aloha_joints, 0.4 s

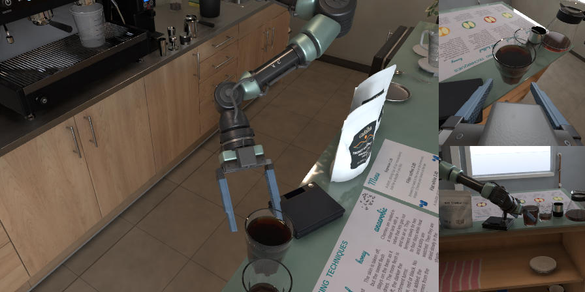R joints -49 84 117 116 162 67 81, 573 -29 55, 76 7 -64, 9 -100 0, 80. Torso joints 852. Camera 1022 -188 604, -77 15 -62, 19 98 1
[-0.856, 1.473, 2.046, 2.029, 2.836, 1.170, 1.408, 1.00, 0.852]

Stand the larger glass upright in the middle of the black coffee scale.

[-0.777, 1.441, 2.042, 1.800, 2.811, 1.028, 1.452, 1.00, 0.852]
